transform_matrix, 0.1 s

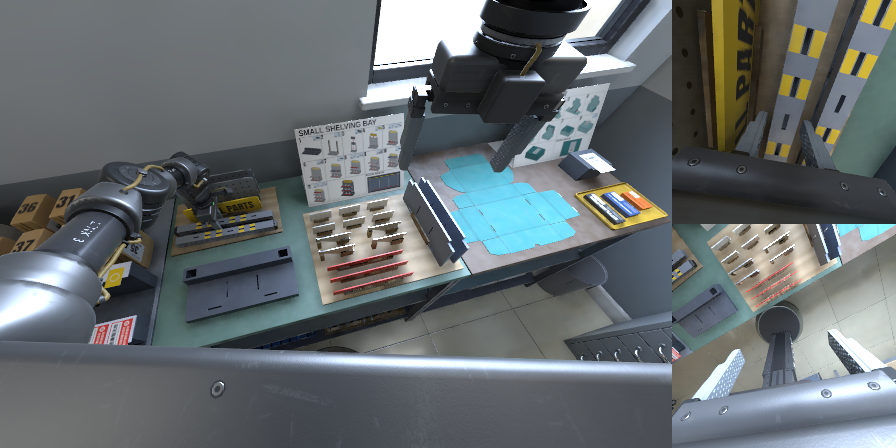R 361 -139 562, 0 0 -100, 0 -100 0, 110. L 610 461 31, 0 0 -100, -97 -25 0, 44. Base. Head 2 56. Camera 121 2 762, 56 2 -83, 3 -100 0
right matrix: 1.000 0.000 0.000 0.361 0.000 -1.000 0.000 -0.139 0.000 0.000 -1.000 0.562; gripper: 0.110
left matrix: 0.254 -0.967 0.002 0.610 -0.967 -0.254 0.001 0.461 -0.001 -0.002 -1.000 0.031; gripper: 0.044
base: 0.000 0.000 0.000
head: 0.030 0.974

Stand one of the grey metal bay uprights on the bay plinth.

right matrix: 1.000 0.001 0.000 0.361 0.001 -1.000 0.001 -0.139 0.000 -0.001 -1.000 0.562
left matrix: 0.254 -0.967 0.002 0.610 -0.967 -0.254 0.002 0.461 -0.002 -0.003 -1.000 0.031; gripper: 0.017
base: 0.000 0.000 -0.001
head: 0.028 0.972
